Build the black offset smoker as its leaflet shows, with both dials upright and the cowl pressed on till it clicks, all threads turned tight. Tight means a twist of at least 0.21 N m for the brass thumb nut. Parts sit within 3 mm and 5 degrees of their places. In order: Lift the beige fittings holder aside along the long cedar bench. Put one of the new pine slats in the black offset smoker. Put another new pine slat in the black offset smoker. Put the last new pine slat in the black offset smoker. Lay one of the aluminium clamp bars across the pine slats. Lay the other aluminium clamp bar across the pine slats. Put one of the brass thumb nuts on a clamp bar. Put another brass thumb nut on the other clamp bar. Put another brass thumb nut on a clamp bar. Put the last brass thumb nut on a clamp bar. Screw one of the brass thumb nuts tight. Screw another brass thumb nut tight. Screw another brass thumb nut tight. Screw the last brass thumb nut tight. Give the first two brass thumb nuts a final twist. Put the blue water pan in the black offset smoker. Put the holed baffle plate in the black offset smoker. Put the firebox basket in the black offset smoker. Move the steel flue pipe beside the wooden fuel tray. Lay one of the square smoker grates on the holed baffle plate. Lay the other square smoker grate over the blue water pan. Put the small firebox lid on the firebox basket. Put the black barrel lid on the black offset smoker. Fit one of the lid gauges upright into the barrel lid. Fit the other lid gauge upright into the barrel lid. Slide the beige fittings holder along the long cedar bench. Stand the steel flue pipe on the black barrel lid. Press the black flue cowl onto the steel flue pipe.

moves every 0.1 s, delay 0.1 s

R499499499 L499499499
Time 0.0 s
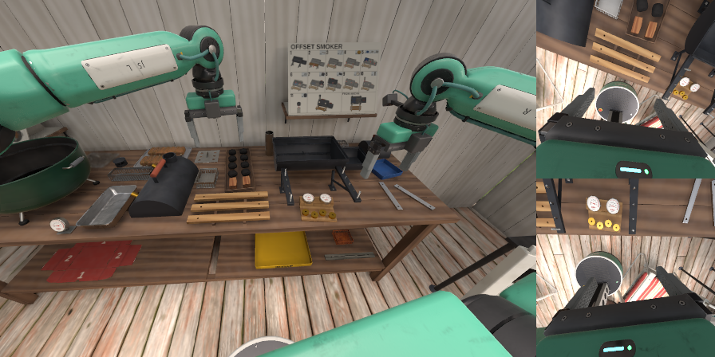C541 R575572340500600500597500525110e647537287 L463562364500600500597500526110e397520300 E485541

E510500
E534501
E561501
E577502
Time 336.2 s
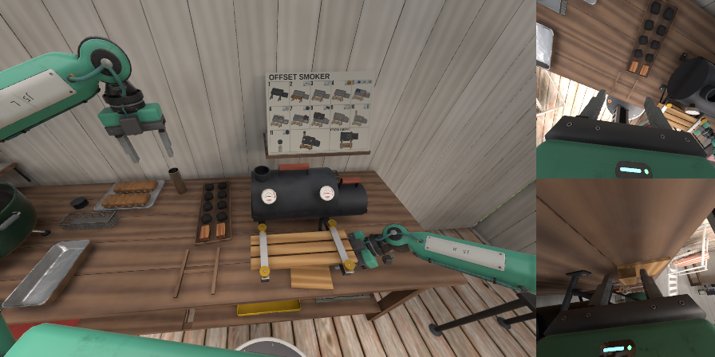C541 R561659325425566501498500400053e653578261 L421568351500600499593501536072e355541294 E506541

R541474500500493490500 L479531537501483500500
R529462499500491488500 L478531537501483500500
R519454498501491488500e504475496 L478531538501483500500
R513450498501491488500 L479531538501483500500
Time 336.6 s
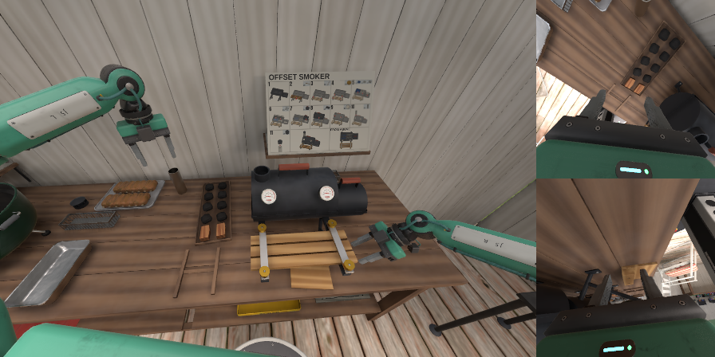C541 R578649325433574495507500400053e656570254 L412582367500600499582501558072e355545296 E506541

R510449497501491488500 L479531538501484500500
R509449497502491488500 L479531538501483500500e513507518
R509449498503491488500 L479530538501483500500e515506519
R509449498503491488500 L479530538501483501500e518506521
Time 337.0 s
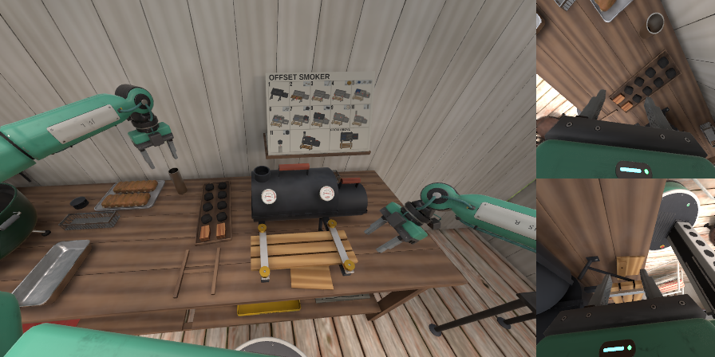C541 R584625324451586489521500402053e658560252 L402598386501600499562500578072e361550304 E506541

R509449498503491488500 L479531538501483501500e521509524
R509449498503491489500 L480530539501483500500e524511525
R509449498503491489500e497481508 L480530538501484500500e527514527
R509449498504491489500e496480509 L480529537501484500500
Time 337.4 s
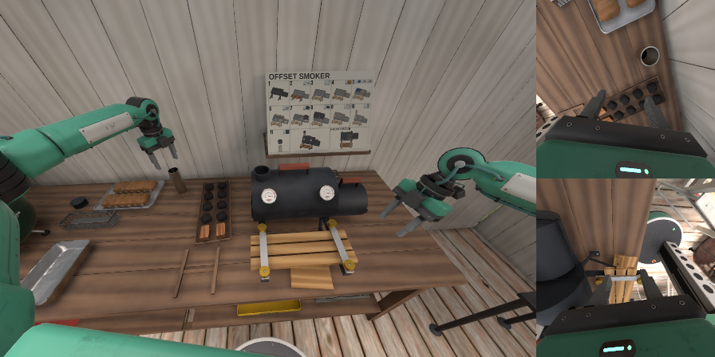C541 R588606323466593488532500405053e658554252 L394609400500600499544501590072e368552311 E506541

R509449499505491489500e495480510 L481528535501484501500
R509449499505492489500 L485523529501487501500
R510448499505492489500 L489516522501491501500
R510450498505492489500 L494508511501495500500
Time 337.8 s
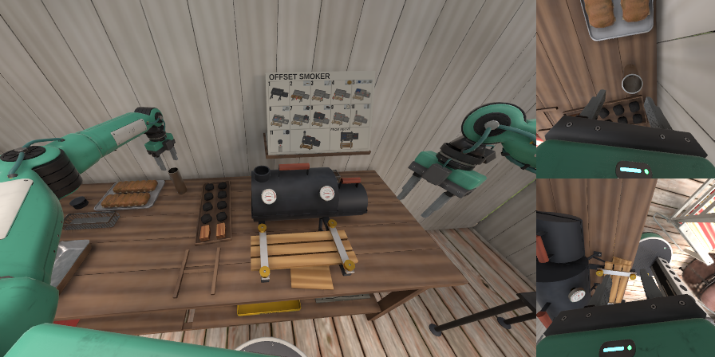C541 R592584323483598491544500410053e656546255 L385621415500600499523501597072e381559322 E506541

R508452499505492490500
R506461499504493492500 L501498499
R504471499503495495500e495485505
R503485499502497497500e497490502
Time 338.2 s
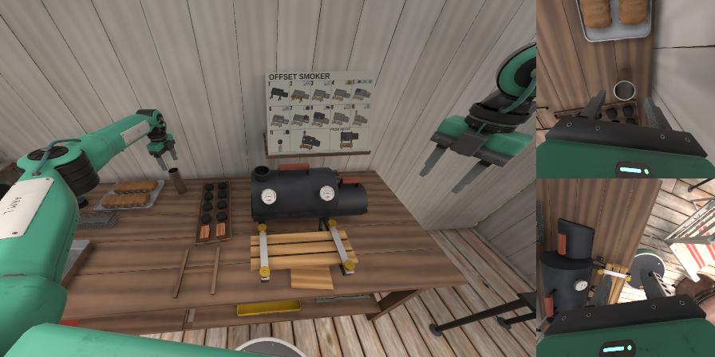C541 R595564323498600497554499416053e654539258 L384624418500600499518501598072e386560325 E506541

Re499498502
R500500499500500500500
hold
R500499499 L500501498
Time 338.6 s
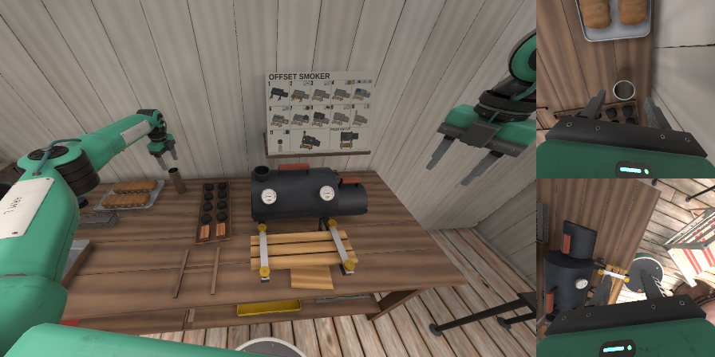C541 R596560323501600499556499417053e653537258 L384624418500600499518501598072e386560325 E506541

L500511497
L499523496501500501500
L499529496
L500529497
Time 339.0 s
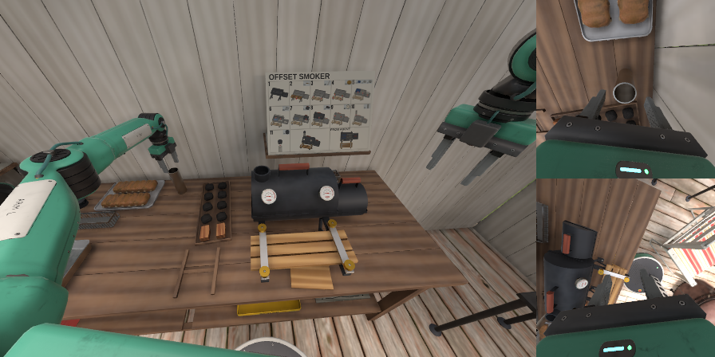C541 R596560323500600499556499417053e653537258 L384629418500600500518500598072e385563325 E506541

L500523498
L500515498
L500506499
hold
